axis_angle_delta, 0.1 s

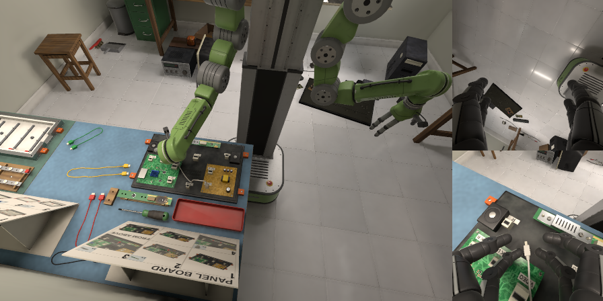R 327 -390 48, -51 -31 -81, -52 86 0, 44, tips 18 -30 130, 18 30 131, -18 20 147, -18 -16 147. L 125 523 141, -17 20 -96, 35 -90 -25, 126, tips 18 74 147, 18 -74 147, -18 -74 147, -18 74 147. Base. Camera 805 -94 825, -55 -7 -83, -14 99 1

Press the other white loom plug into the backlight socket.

right position: -0.2 -0.1 -0.4; rotation: -0.45 -0.88 0.14 0.3; gripper: 4.4; index: 0.0 0.0 -0.1; middle: 0.0 0.1 0.0; ring: 0.0 0.0 0.0
left position: 0.0 0.0 0.0
base: 0.0 0.0 0.0
